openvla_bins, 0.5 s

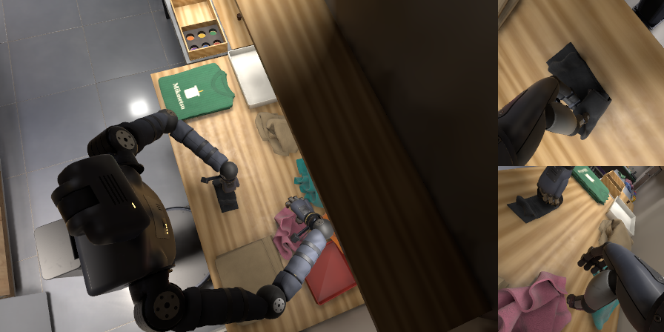R 187 200 1240, -7 31 95, -46 -85 25, 55, tips 15 12 124, 21 81 125, 4 82 125, -12 82 122, -28 84 109. L -119 61 1367, -25 -29 92, -22 -91 -35, 4, tips 17 -41 123, 16 -62 125, 3 -58 125, -13 -55 122, -28 -56 109. Base. Camera 2136, 7 -31 -95

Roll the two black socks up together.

128 128 128 128 128 128 147 128 128 128 128 128 128 128 128 128 128 128 128 128 128 128 132 142 132 172 130 167 0 128 128 128 128 128 128 128 128 128 128 128 128 128 128 128 128 128 128
